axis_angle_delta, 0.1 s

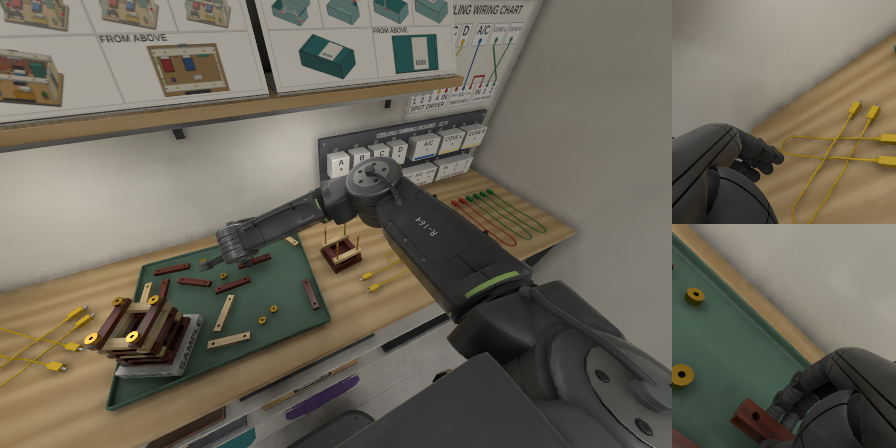R 578 29 47, 0 -1 -100, 100 -4 0, 11, tips 13 27 104, 20 50 105, 6 51 105, -8 34 49, -17 33 44. L 401 521 203, 0 0 -100, -97 -26 0, 81, tips 13 10 103, 18 -89 104, 3 -90 105, -11 -90 102, -24 -88 86. Base. Head -25 44. Camera 128 -31 564, 65 -31 -69, -42 -91 0

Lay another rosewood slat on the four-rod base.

right position: -1.0 -2.8 1.5; rotation: 0.01 0.04 1.00 12.0; gripper: 0.0; thumb: 0.2 1.7 -0.6; index: -0.2 -1.0 -0.3; middle: -0.1 -0.8 -0.3; ring: -0.1 0.1 -0.2; little: 0.0 0.1 -0.1
left position: 0.0 -0.1 0.0; thumb: 0.0 0.0 0.0
base: 0.0 0.0 0.0
